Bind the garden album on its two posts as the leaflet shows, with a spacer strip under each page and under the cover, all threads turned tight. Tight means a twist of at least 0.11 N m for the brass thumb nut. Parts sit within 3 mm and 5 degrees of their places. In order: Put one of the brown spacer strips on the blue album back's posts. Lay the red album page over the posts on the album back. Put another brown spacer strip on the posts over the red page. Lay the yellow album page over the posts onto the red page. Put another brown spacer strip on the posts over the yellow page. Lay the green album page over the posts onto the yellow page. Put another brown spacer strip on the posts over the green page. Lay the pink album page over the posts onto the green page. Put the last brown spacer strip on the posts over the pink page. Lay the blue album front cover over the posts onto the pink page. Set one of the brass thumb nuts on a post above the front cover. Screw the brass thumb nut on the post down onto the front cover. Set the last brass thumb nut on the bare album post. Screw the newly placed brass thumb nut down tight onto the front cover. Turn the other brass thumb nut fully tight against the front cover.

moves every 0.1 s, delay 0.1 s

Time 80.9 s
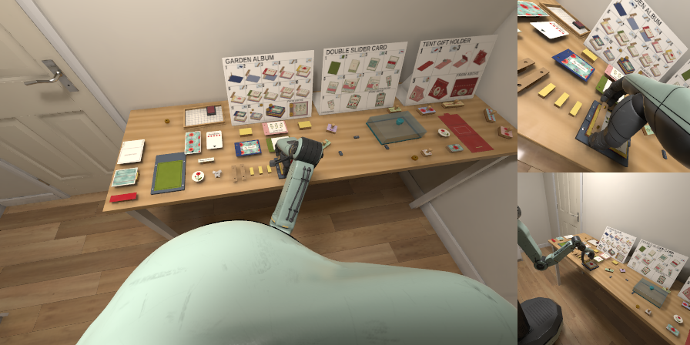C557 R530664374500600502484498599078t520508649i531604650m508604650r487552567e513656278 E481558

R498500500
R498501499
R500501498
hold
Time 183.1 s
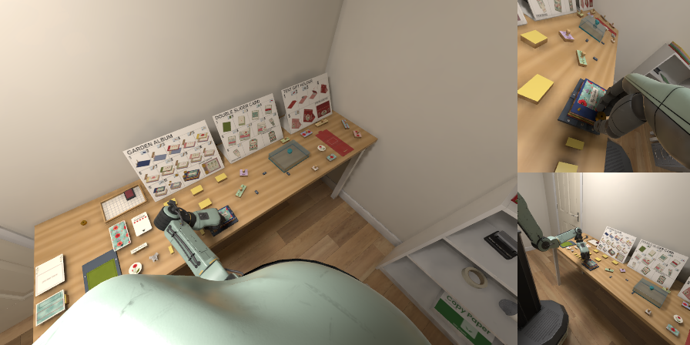C552 R452713346502600501590498543020t519536649i531574650m508575650r487551567e487656269 E533552

Rt500495499i500505500m500505500r500498505
Rm500503500r500499506
Rt500499500r500500508
R500500500500492500500r500499507
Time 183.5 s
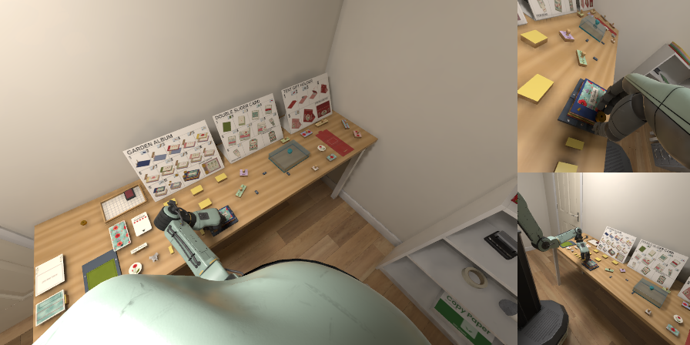C552 R452712346502600501590498543029t519531648i531579650m508579650r487550572e487656269 E533552

R500501500500474500500r500499506
R500501499500461500500r500499504
R501499499500458501500
R502499499501459501500
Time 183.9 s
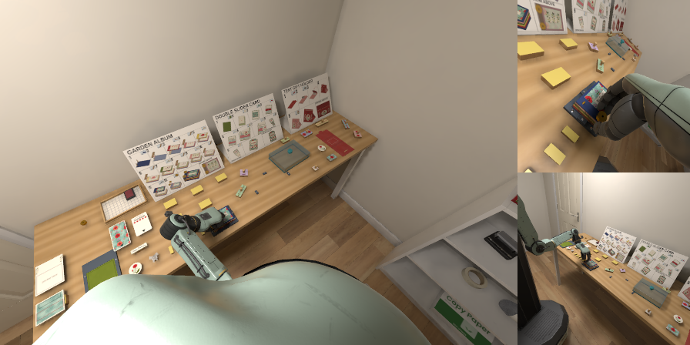C552 R452713346502600501564499577028t519532649i531579650m508579650r487549579e495660262 E533552

R501500500501462501500m500501500
R500500500501465500500
R500500500501467500500
R500500500500470501500
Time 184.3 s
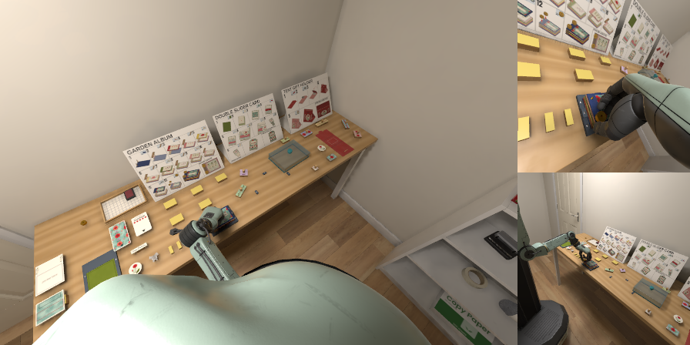C552 R452713346501600501512498599028t519532649i531579650m508580650r487549580e507662250 E533552

R500500500500472501500
R500500500501473501500
R500500500500474501500
R501500500500474501500
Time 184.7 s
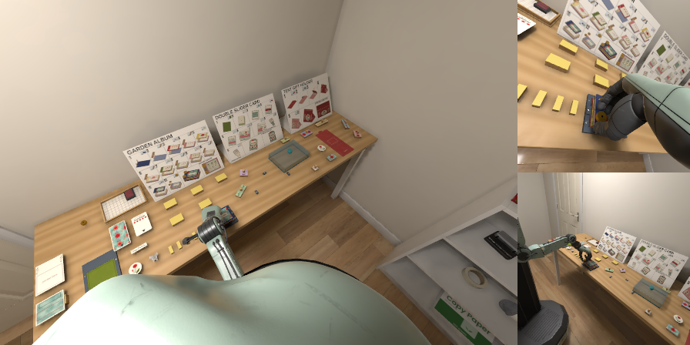C552 R452713346500600502469498595028t519532649i531579650m508580650r487549580e511662246 E533552

R501500501500475500500
R500500500500475500500
R500500500500474501500
R501500500500473500500
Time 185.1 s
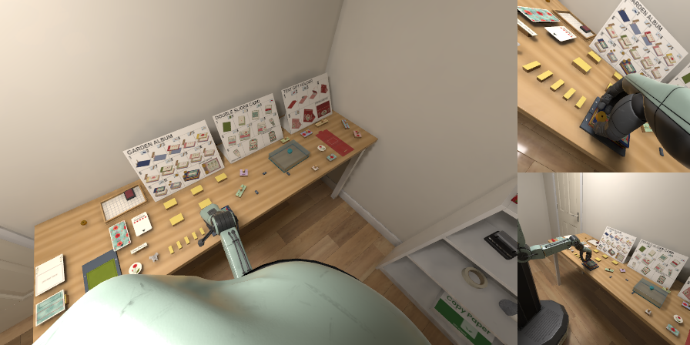C552 R452713346499600501435498576028t519532649i531579650m508580650r487549580e511662247 E533552

R501500501500472500500
R500500501500470500500
R500500500500467500500
R500500500499465500500
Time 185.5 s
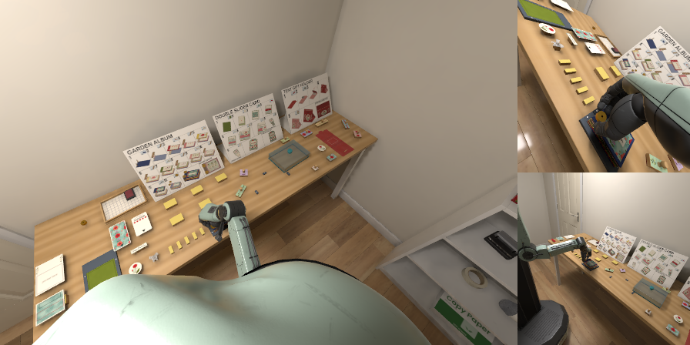C552 R452713346498600502408498539028t519532649i531579650m508580650r487549580e509662255 E533552

R500500501499463499500
R501500501499459499500
R500500500499457499500
R500500500499455499500
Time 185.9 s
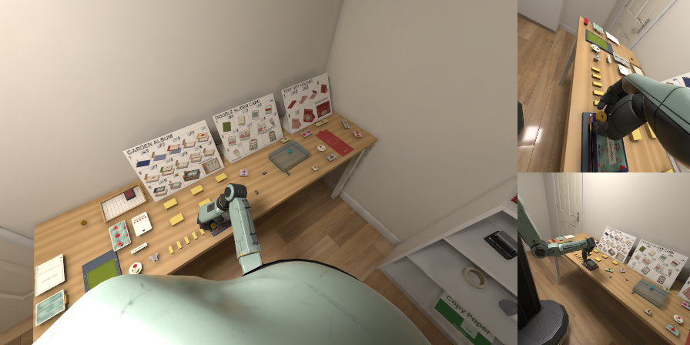C552 R452713346498600500402498480028t519532649i531579650m508580650r487549580e505659272 E533552

R500499500499457500500
R500499500499474500500
hold
hold
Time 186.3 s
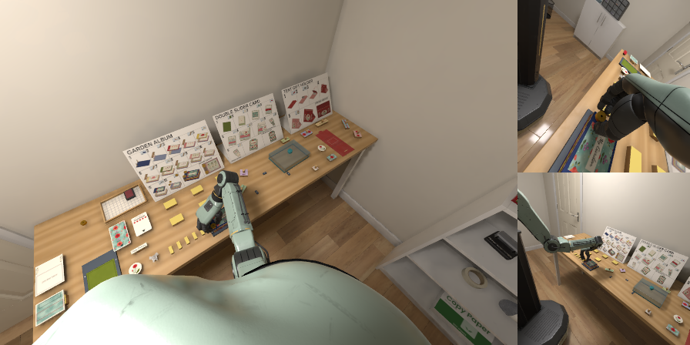C552 R452713346498600499423497436028t519532649i531579650m508580650r487549580e499652288 E533552

hold
hold
R499501501500494499500
R499501501500489499500t500503500i500499500m500499500
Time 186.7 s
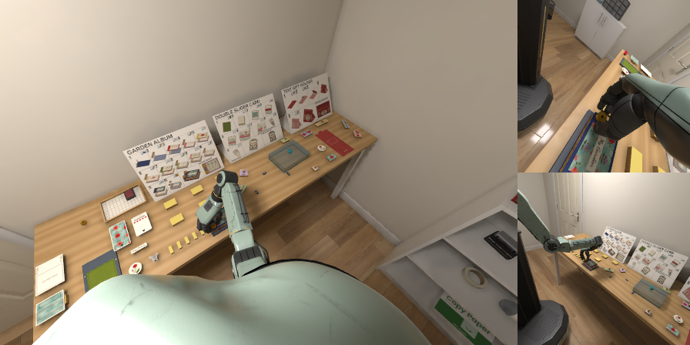C552 R452713346498600499424498435028t519532649i531579650m508580650r487549580e498652289 E533552

R500500500500492500500t500506500i500495500m500495500
Rt500506500
Rt500503500i500495500m500495500
Ri499500500m499500500
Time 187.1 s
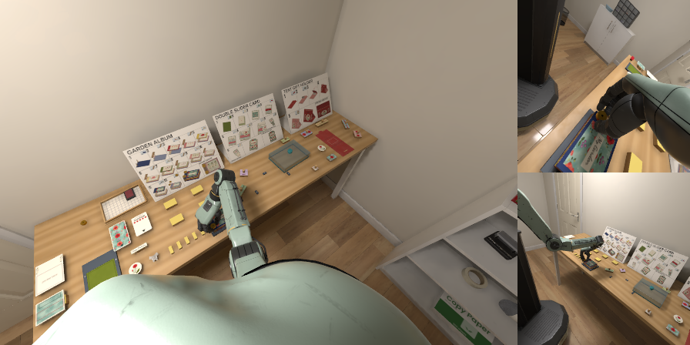C552 R452713346499600499431498428020t519537649i531575650m508576650r487549580e497650291 E533552

Rt501506498i499499499m500499499r500500499
Rt501510497i499497499m500497498r500500496
Rt501511497i500496499
R500499500500503500500m500496499r500500496
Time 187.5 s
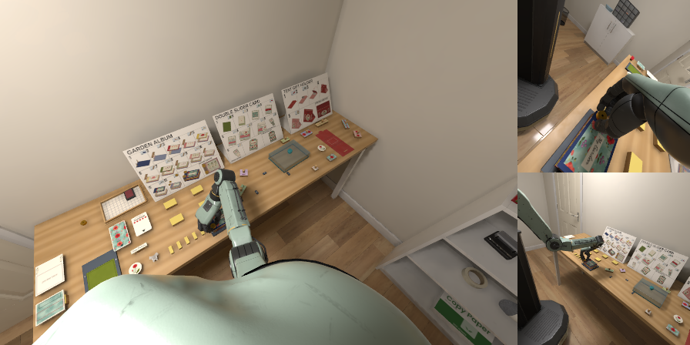C552 R452713346499600499430498428017t519538649i530574650m508575649r487549577e497650291 E533552

R500499499500518500500i500496499r500500497
R500498499500533500500r500500497
R500498499500539500500i499496499r500501497
R500499499501540500500m499495498r500501497
